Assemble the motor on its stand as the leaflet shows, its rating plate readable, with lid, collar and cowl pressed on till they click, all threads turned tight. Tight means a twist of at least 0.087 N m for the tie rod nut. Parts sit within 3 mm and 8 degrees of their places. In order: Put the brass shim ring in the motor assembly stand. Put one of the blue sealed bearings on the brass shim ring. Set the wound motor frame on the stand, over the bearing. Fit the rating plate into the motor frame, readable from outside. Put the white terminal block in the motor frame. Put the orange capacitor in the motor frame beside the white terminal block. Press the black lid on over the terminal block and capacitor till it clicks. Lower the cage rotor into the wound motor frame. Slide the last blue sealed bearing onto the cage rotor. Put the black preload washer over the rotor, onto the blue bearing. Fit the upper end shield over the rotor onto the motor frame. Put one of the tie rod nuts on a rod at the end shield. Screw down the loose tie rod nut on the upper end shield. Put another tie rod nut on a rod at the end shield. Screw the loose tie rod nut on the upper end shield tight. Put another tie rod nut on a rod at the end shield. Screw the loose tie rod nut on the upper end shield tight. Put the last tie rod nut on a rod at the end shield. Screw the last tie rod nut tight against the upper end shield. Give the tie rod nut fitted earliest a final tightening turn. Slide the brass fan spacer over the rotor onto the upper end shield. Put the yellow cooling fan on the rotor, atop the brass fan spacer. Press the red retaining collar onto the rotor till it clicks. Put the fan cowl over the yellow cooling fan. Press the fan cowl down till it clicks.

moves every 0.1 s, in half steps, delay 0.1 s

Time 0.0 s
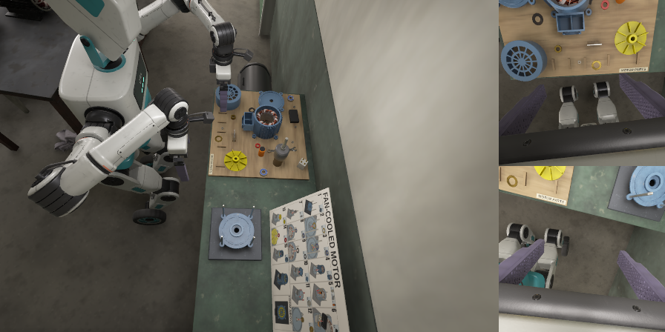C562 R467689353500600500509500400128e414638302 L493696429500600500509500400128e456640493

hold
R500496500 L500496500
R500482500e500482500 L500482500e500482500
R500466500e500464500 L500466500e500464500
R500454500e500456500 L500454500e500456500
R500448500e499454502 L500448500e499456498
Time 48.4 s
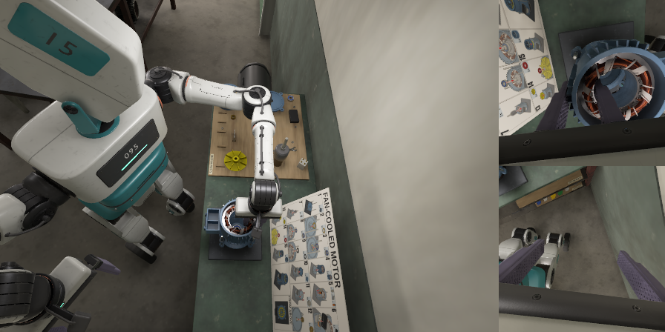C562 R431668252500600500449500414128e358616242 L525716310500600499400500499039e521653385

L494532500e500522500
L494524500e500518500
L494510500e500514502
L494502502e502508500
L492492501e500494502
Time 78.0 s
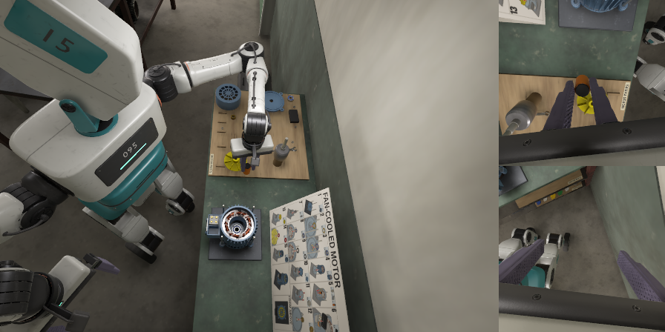C562 R431668252500600500449500414128e358616242 L519711358500600500401500483027e517652434

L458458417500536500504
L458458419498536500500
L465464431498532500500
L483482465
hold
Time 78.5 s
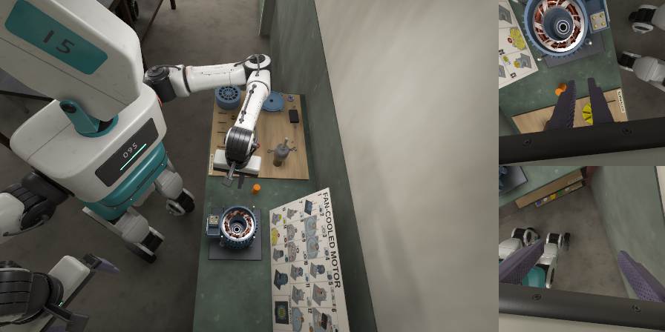C562 R430668252500600500449500414128e358616242 L508700337500600500401500516021e522644411

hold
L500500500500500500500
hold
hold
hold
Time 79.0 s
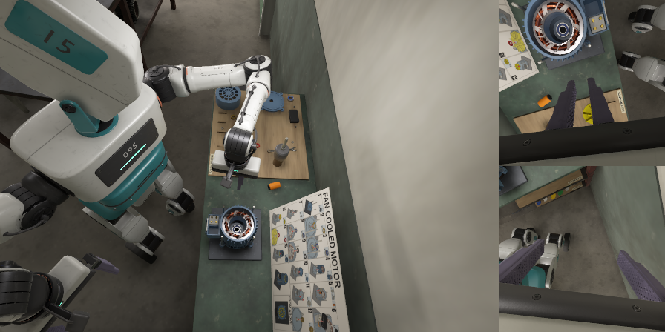C562 R430668252500600500449500414128e358616242 L508700337500600500401500516021e522644409

L510506507504506498500
L521516516512516497518
L540532529525530492500
L561548541535544487500e500494474
L582560552544558479500e500498472
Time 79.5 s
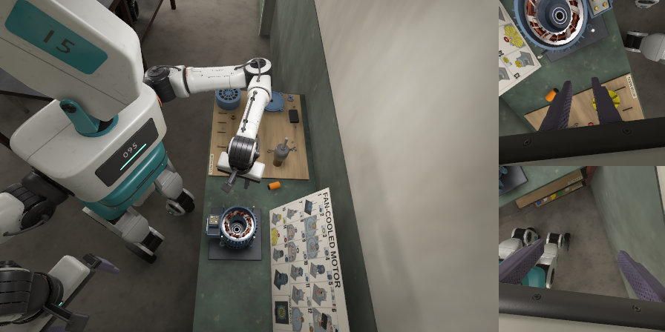C562 R431668252500600500449500414128e358616242 L514706341506599513406501533039e522645407

L598566559546566471500e502512476
L604570558545568463500e503520488
L603572552539568459500e502522496
L591580541533562460500
L578584532525552464500
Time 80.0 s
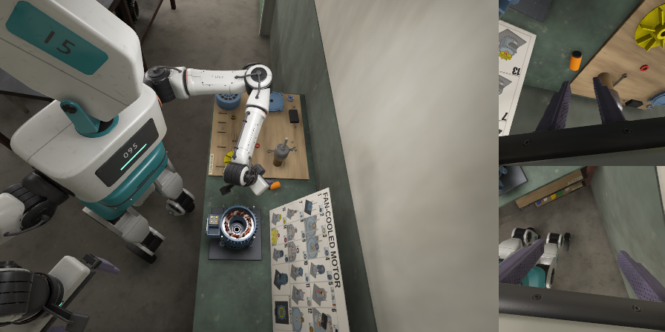C562 R431668252500600500449500414128e358616242 L541725356551579535443501582039e523648403

L555582522514538473500
L533574512507526482500
L516552505
L504530500500504498500
L498514500
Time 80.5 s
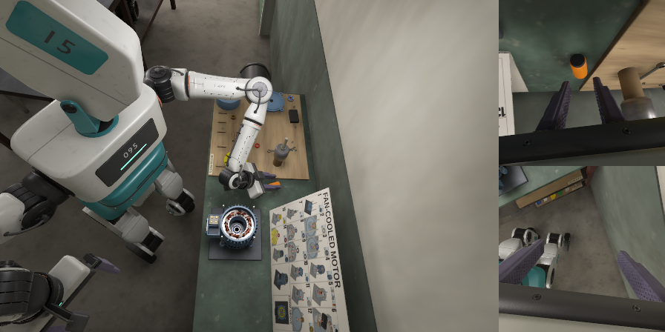C562 R431668252500600500449500414128e358616242 L553743361572564527466499594039e524658403

L498504500498500500500
hold
hold
L498508500
L496516500
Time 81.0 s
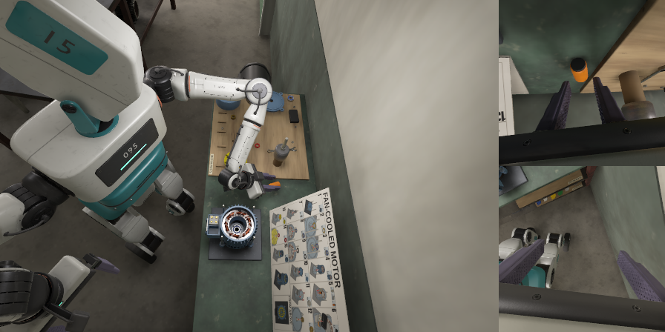C562 R431668252500600500449500414128e358616242 L552745361572564526466500594039e524659403

L496526498
L498532498
L500526500
L500518500
hold
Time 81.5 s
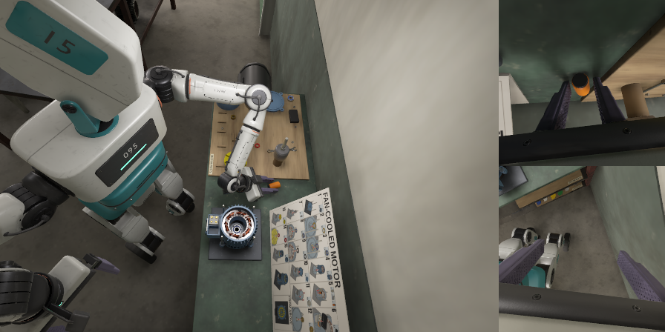C562 R431668252500600500449500414128e358616242 L552751361572564526466500594039e524664401

hold
L500500500
hold
L500500500500500500479
hold
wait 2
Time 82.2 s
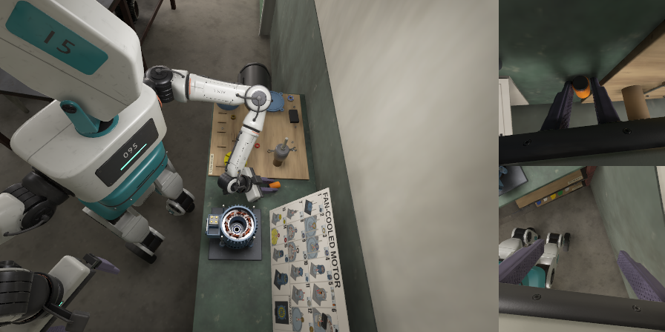C562 R431668252500600500449500414128e358616242 L552752361572564526466500594026e523664400

hold
hold
L498486500e500486498
L496470500498498504504
L488454497493488516500
L480448495488478527500
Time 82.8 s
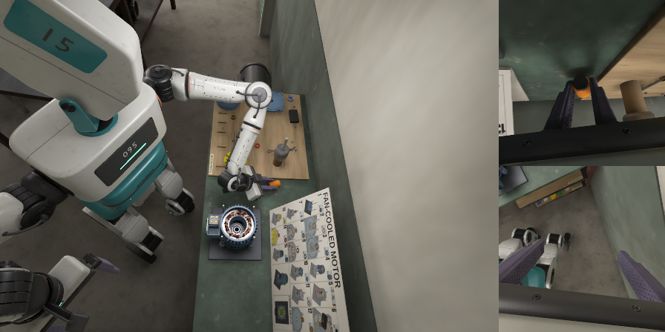C562 R431668252500600500449500414128e358615242 L551748360570567526464500593026e524662401

L467460492477468542500
L453478487466458554500
L447496478458454559500
L446510472452452559500
L446514470446452554500e484524583
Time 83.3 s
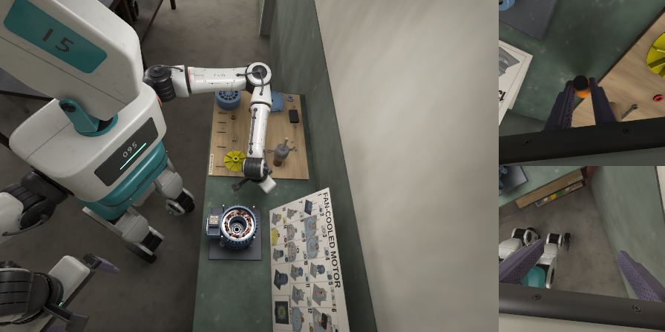C562 R430668252500600500449500414128e358616242 L539741356522596518433502574026e523656415

L448512468440452548500e475526592
L452510464435450541500e462532606
L457508463431450535500e450534611
L464506467436456527500
L472504474446464520500
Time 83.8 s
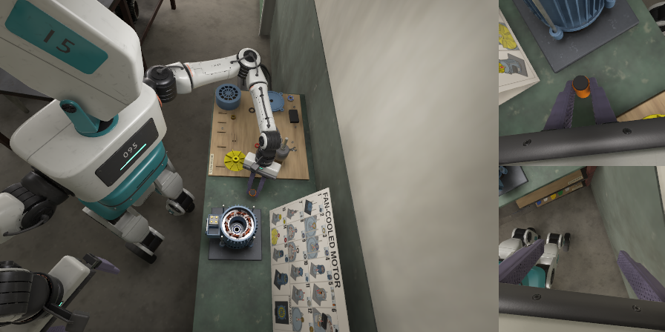C562 R431668252500600500449500414128e358616242 L527743346487591460406501534026e515664441

L483504483463476511500
L491504491479486507500
L494504496492494503500
hold
hold
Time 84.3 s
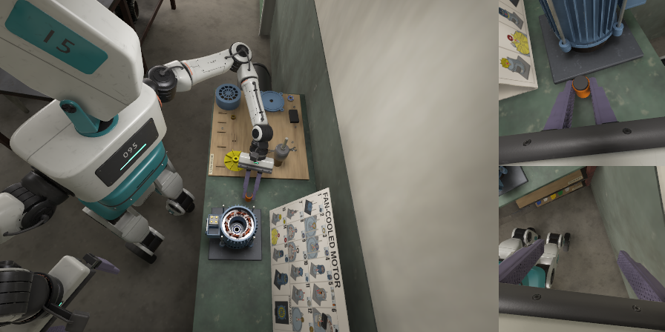C562 R431668252500600500449500414128e358616242 L523744343489577437402500517026e507668452

hold
hold
hold
L498500500
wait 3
L500506502
L500514502
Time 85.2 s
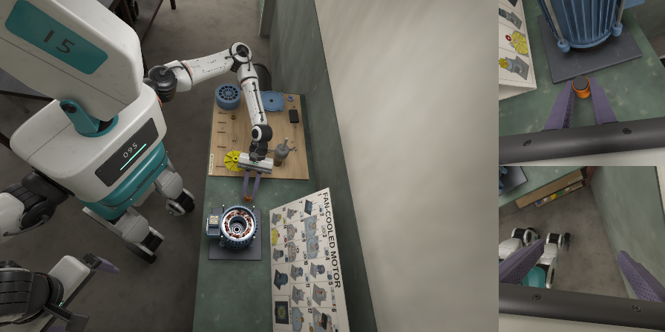C562 R431668252500600500449500414128e358616242 L523744343489577437402500518026e507668452

L500520500
L500522500
L500516500
L500510500
hold
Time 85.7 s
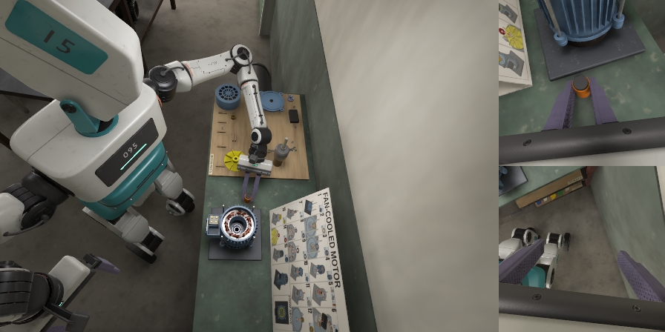C562 R431668252500600500449500414128e358616242 L523749343488577437402500518026e507669451

hold
hold
L500500500500500500500
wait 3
L500500500500500500514
hold
hold
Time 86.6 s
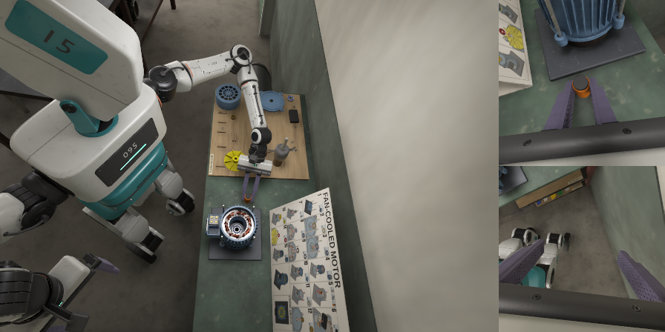C562 R431668252500600500449500414128e358616242 L523749343488577437402500518027e507669451

hold
L500498500
L500490500
L502474500
L502450500
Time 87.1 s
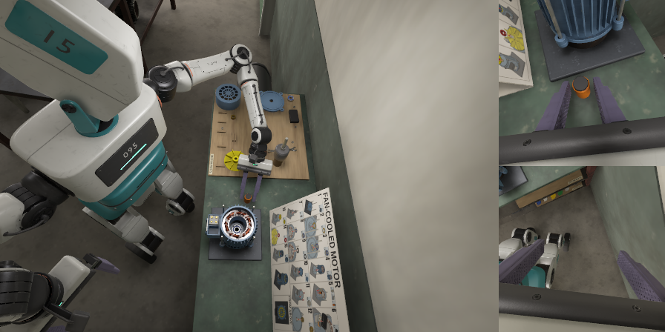C562 R431668252500600500449500414128e358616242 L523747343488577437402500518040e507669452

L500438500504500498500
L498440500510502499500
L498454498516502497500
L498478498522502496500
L498496498528504496500
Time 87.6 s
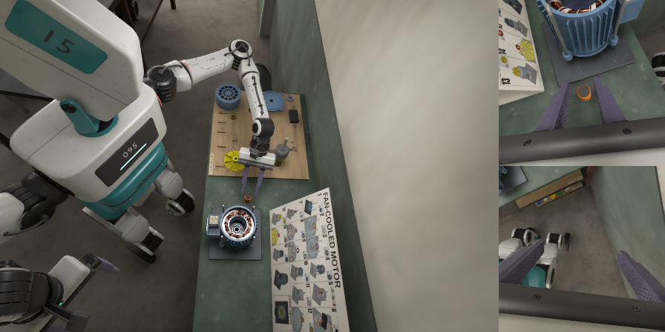C562 R430668252500600500449500414128e358616242 L523733343490582444402500518040e507665452

L498506498532504494500
L500510498533504492500e536484440
L500510500533504492500
L500510500535504492500
L500510500535504492500
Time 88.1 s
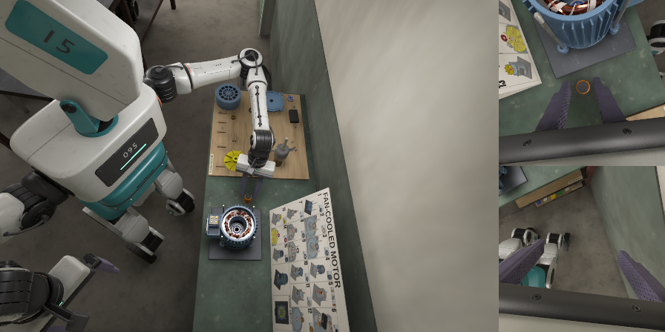C562 R430668252500600500449500414128e358616242 L523734343493595469402500522040e516661437

L500508500533504492500
L500506500527504492500
L500504500521502493500
L500502500514500497500
hold
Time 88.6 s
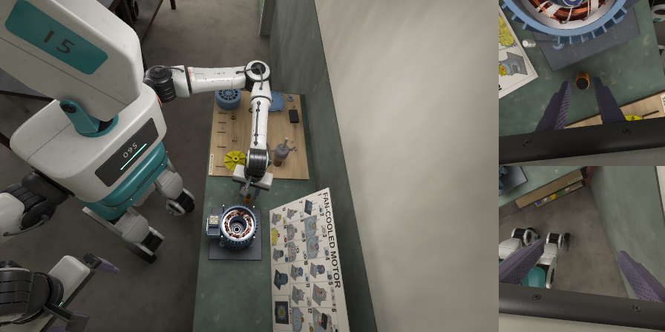C562 R431668252500600500449500414128e358616242 L523736343500600498403500525040e522659419

L500502500502500500500
hold
hold
L500508500
L500516500
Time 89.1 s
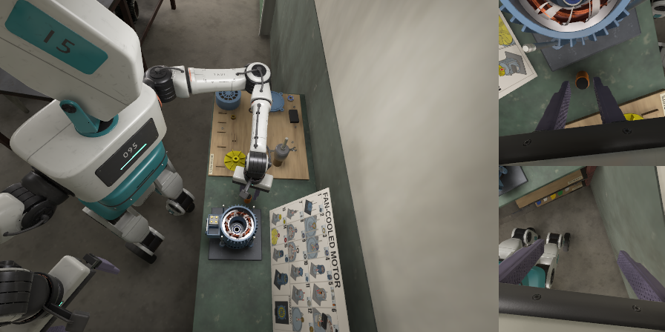C562 R431668252500600500449500414128e358616242 L523737343500600500403500525040e523658417

L500526500
L498534500
L498528500
L500516500
hold
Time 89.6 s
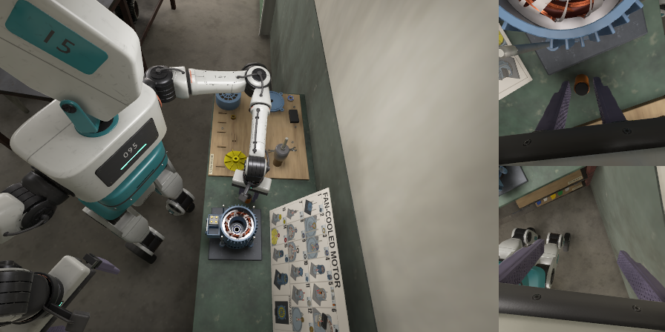C562 R431668252500600500449500414128e358616242 L523744343500600500403500525040e523662417

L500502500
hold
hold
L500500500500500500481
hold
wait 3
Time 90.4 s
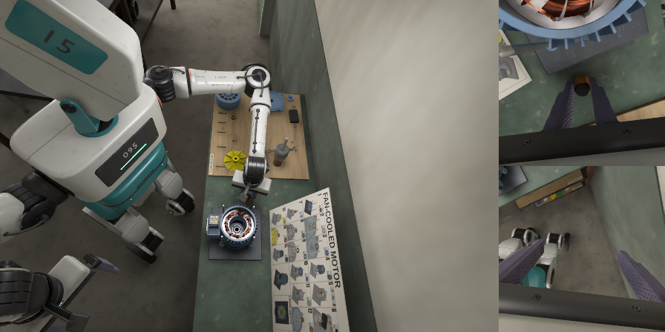C562 R431668252500600500449500414128e358616242 L523744343500600500403500525026e523662417

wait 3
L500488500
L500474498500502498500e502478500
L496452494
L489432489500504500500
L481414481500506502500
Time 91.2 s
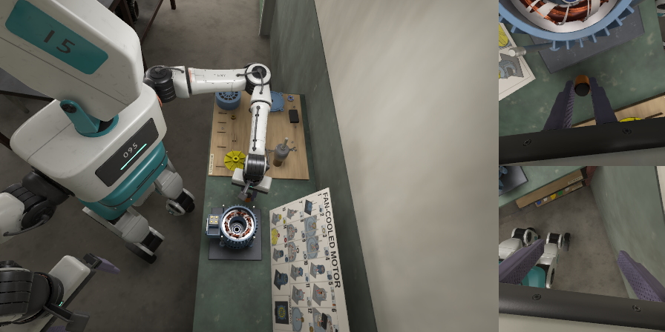C562 R431668252500600500449500414128e358616242 L522738342501600500403501526027e523658416

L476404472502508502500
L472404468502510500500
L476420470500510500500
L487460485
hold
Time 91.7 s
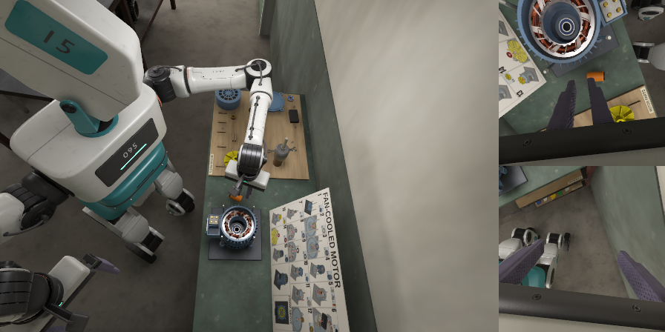C562 R430668252500600500449500414128e358616242 L516714335500600500406501533021e523648410

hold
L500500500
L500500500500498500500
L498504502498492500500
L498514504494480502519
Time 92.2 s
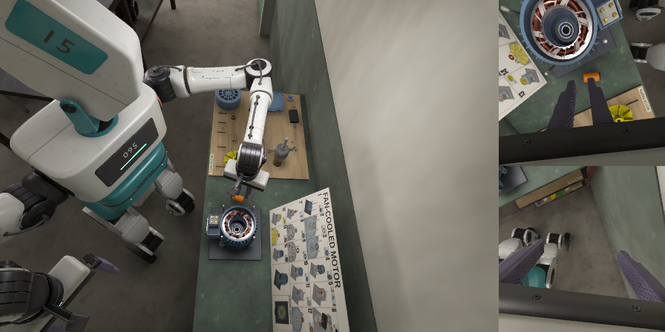C562 R430668252500600500449500414128e358616242 L516713335500600500406500533021e523648409

L495526508488460501500
L493538512484442501500
L491548515480426499500
L491554517476416496500
L493556520474412494500e488528553
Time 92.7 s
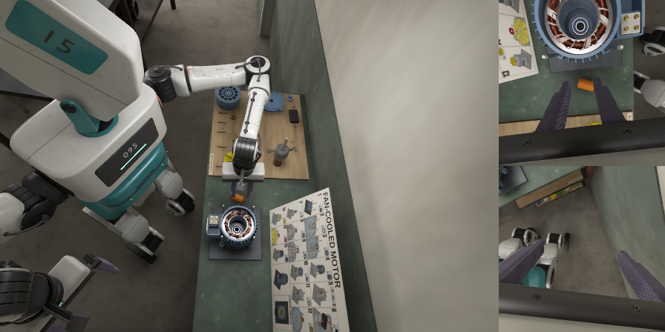C562 R431668252500600500449500414128e358616242 L514721337503599488401502489040e522653420

L494556522477412490500e492526533
L496556522479414486500
L498554522483418485500
L499550520487432485500
L499546516491448487500
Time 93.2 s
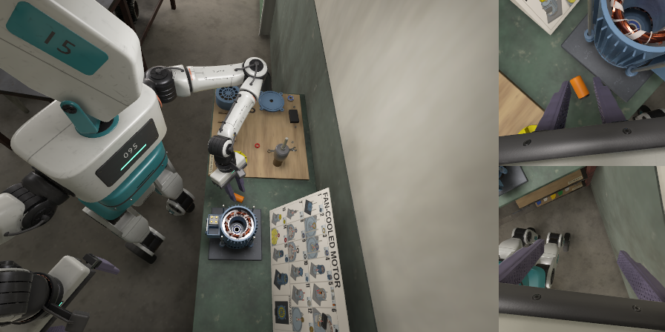C562 R430668252500600500449500414128e358616242 L513737343529594480440501420040e521663426

L501536510494470494500
L502524504498488498500
L500510502500496498500
hold
hold
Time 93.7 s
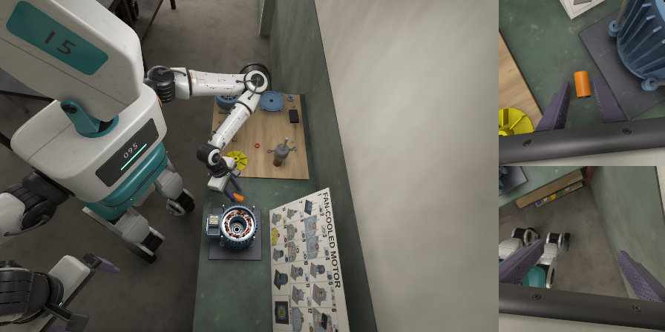C562 R431668252500600500449500414128e358616242 L512745346540591484463500407040e521670421

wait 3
L502500500
hold
L502500500
hold
hold
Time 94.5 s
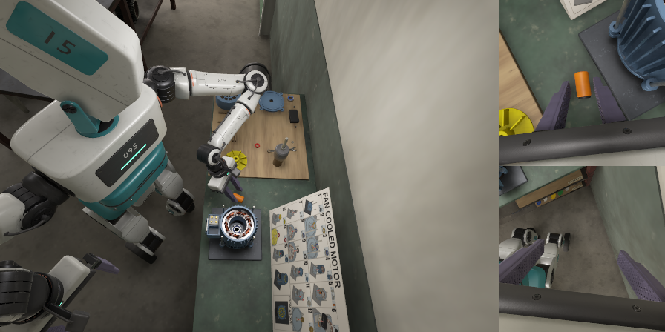C562 R431668252500600500449500414128e358616242 L513745346540591484463500407040e521670421

L500506498
L500514498
L500526500
L500534500e498512496
L500528500e500506498
L500518500
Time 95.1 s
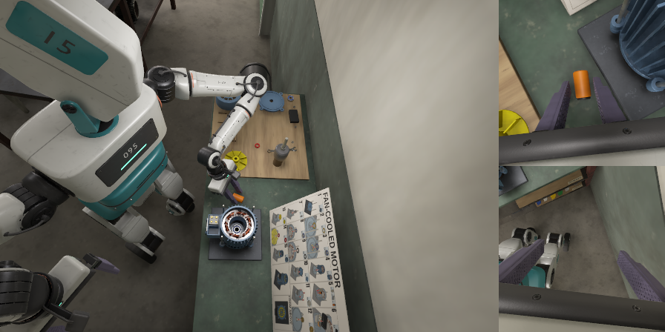C562 R431668252500600500449500414128e358616242 L513750345540591485463500407040e521673420

hold
hold
hold
L500500498500500502479
hold
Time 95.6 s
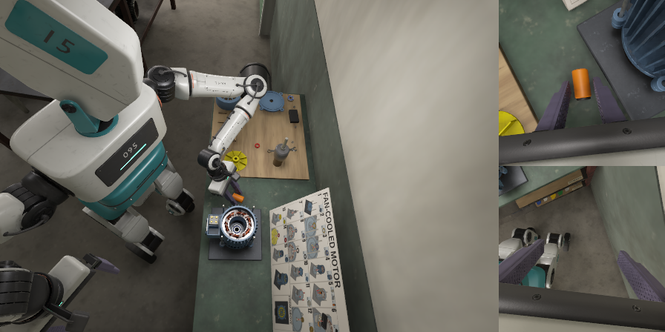C562 R431668252500600500449500414128e358616242 L513753345540591484463500407040e521673420

L500500500
hold
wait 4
L500500500500500500504
L500498500
L500486500500498500500
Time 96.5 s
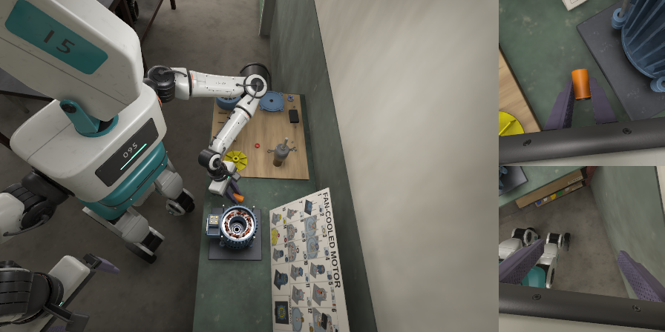C562 R431668252500600500449500414128e358616242 L513753345539591484463500407026e521673420

L500474502502494502500
L500466504503484512500
L500462506504472524500
L499472508507454541500
L497486510506440553500
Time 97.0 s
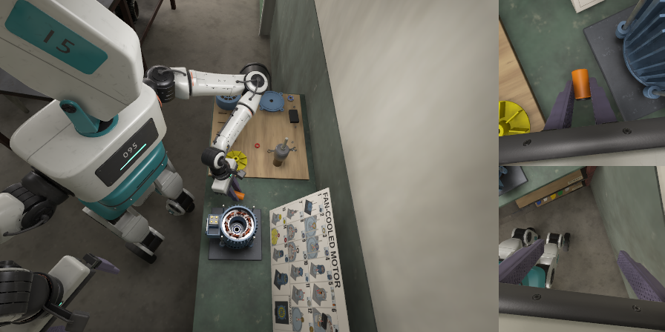C562 R430668252500600500449500414128e358616242 L513746346531595491475499403026e521670420

L494494506498434558500e494498522
L492498501492432560500
L492496497484432559500
L494496494476430556500
L501496490466430552500
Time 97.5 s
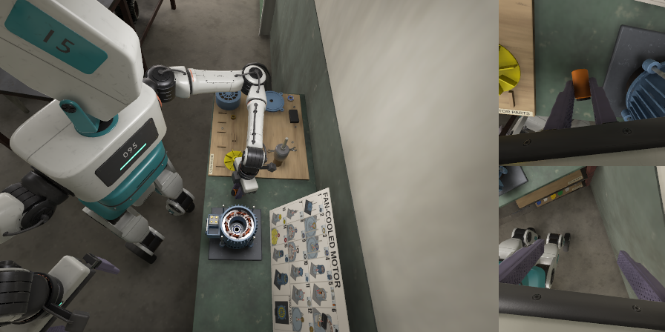C562 R431668252500600500449500414128e358616242 L511743347480598491538499407026e519670428

L505496488460430547500
L507496486455432541500
L511496485449432534500
L515498485448436528500
L517504489452442521500
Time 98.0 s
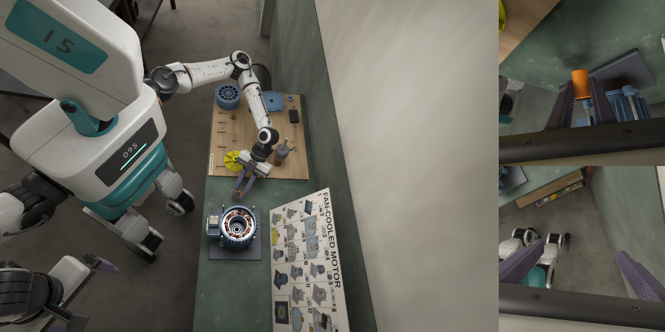C562 R431668252500600500449500414128e358616242 L513742343466569436588499452026e505675452

L517512493463454511500
L514518497475468506500
L508518499486484503500
L502512500
L498506498
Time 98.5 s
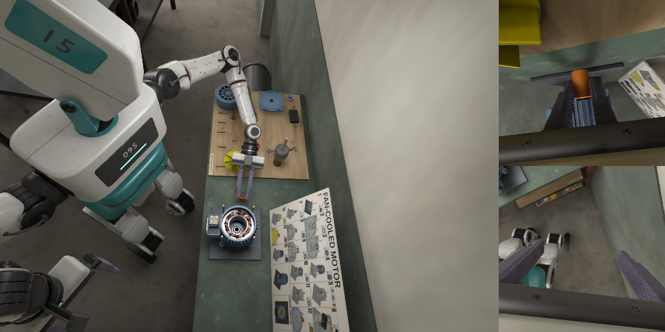C562 R431668252500600500449500414128e358616242 L517746342490543410599500488026e496678461

hold
L498500500
hold
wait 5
L498500500
hold
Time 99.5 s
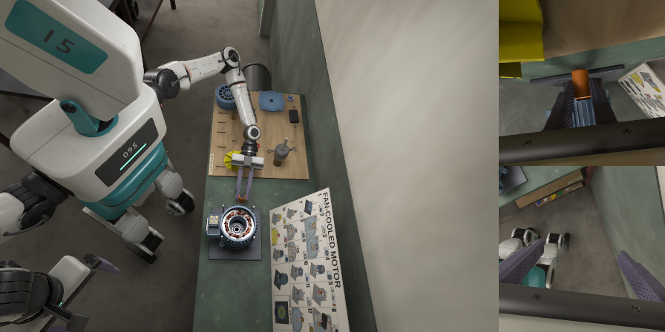C562 R431668252500600500449500414128e358616242 L517747342489542410599500488026e496679461

hold
hold
L500502500
L500506500
L500508500e496512500
L500508500500498500500e494512502
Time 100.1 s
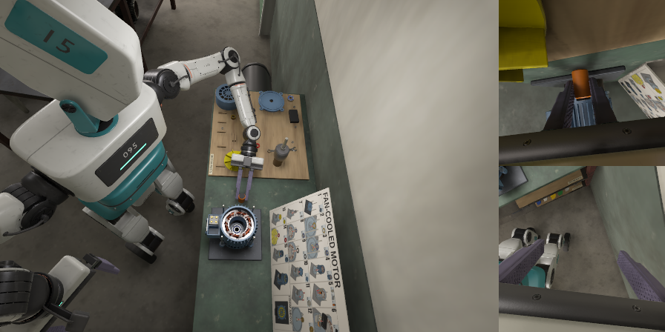C562 R431668252500600500449500414128e358616242 L517747342489542410599500488026e496680460

hold
L500502500
hold
hold
L500502500500500500514
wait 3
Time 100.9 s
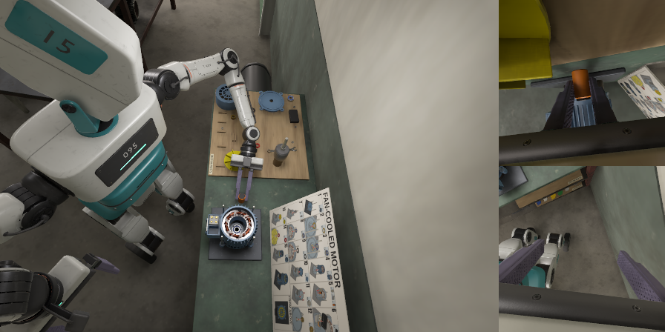C562 R430668252500600500449500414128e358616242 L517748342490542410599500489026e495681461

hold
hold
L500492500
L500478500
L500458500502502500500e497478510
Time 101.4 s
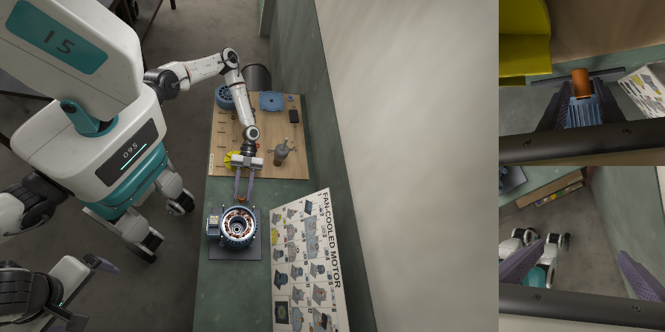C562 R431668252500600500449500414128e358616242 L517747342490542410599500489040e495681461

L498436500502506500500e497470512
L494424500506520498500
L492426499512536497500
L488444501519552493503
L486466505523568490500
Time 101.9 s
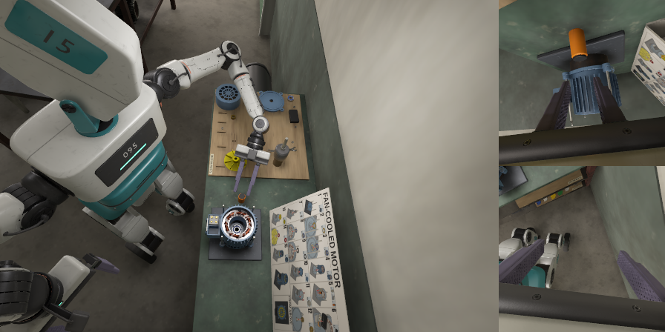C562 R430668252500600500449500414128e358616242 L515729342473549417595499469040e497674461

L487486509525576484500
L489498511524580480500
L489504511520582477500e567508381
L491508511518584475500e557494382
L495510510512584471500
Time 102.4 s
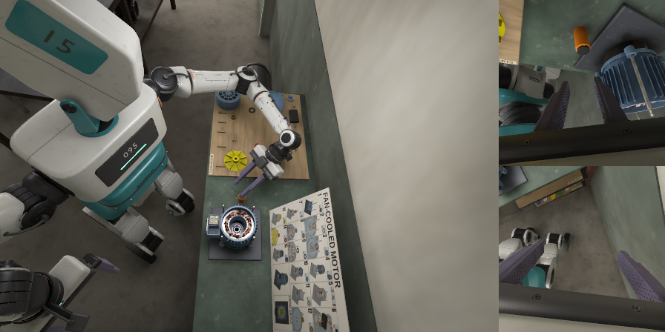C562 R431668252500600500449500414128e358616242 L513727345439571465549499413043e514680436

L499510510508582471500
L503510508502582470500e522476419
L506510506498582468500e518454439
L510510503492580469500e513452459
L510512501488580471500e508466469
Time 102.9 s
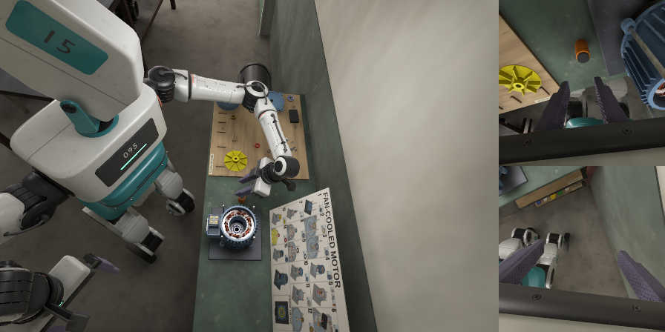C562 R431668252500600500449500414128e358616242 L514729347456589512471499404043e522674412

L510516499484582473500
L510516495480582476500
L509516493477580480500
L507516490475580484500
L505516488475574490500
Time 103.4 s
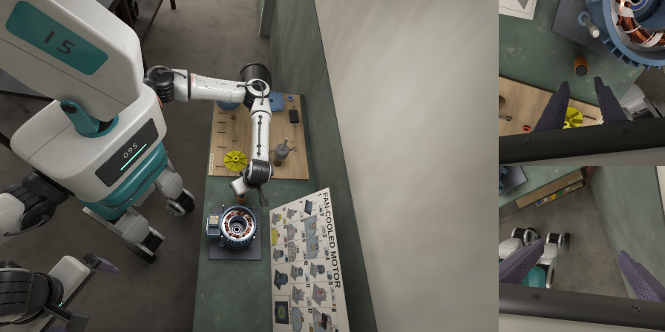C562 R430668252500600500449500414128e358616242 L516734346491598516412499453043e523669410

L505512488476564494500
L503510492482548497500e496498534
L500506494488530497500
L500502496494514500500
L500500500498504500500
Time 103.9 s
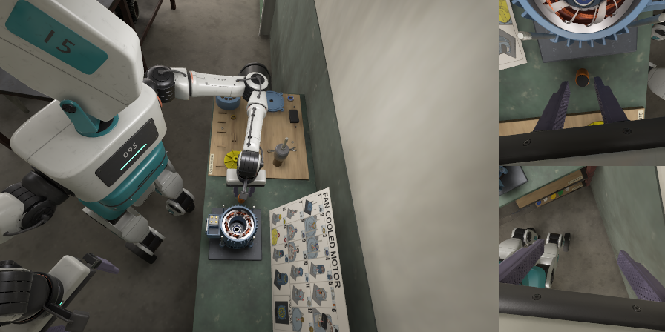C562 R431668252500600500449500414128e358616242 L517736344500600501400500499043e522670418

L500500500
hold
hold
hold
L500510500
L500520500
